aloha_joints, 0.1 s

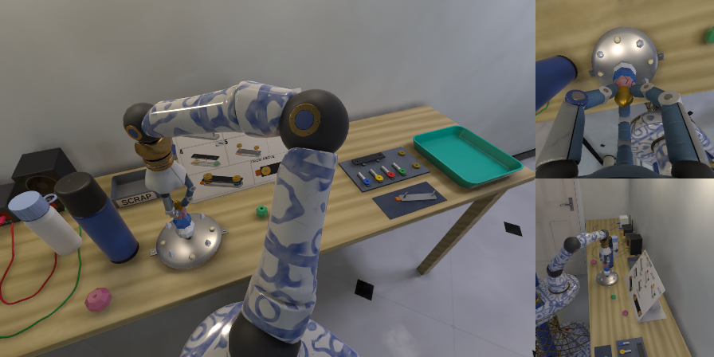R joints 82 38 88 111 -41 72 -173, 436 -115 1040, 1 -1 -100, -97 -23 -1, 20, tips 0 -19 146, 15 9 146, -16 8 146. Torso joints 536. Base. Camera -11 86 1563, 43 -57 -70, -80 -60 0
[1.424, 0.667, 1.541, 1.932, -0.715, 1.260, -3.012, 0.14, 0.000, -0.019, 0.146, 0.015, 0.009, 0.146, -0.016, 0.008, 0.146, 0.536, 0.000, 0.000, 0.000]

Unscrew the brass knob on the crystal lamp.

[1.419, 0.692, 1.556, 1.931, -0.739, 1.277, -2.981, 0.05, 0.000, -0.018, 0.146, 0.014, 0.007, 0.145, -0.015, 0.007, 0.146, 0.536, 0.000, 0.000, 0.000]
